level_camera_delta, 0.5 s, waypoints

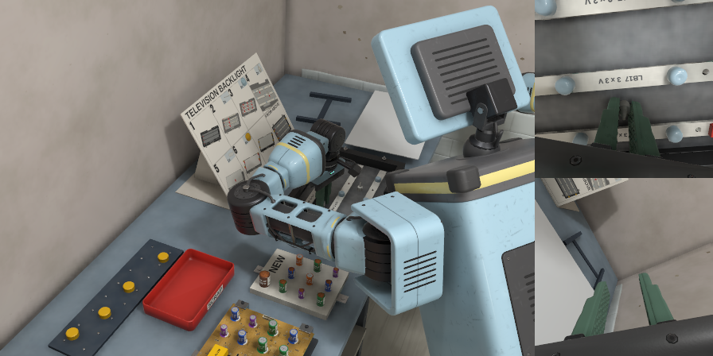R 517 842 1677, -93 5 36, 3 -97 23, 36. L 156 1004 1280, 0 100 0, -70 0 -72, 13. Base. Camera 1025, 0 59 81, 100 -1 0

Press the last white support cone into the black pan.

R552518459518466484500 L500497500500500500487 B500500500
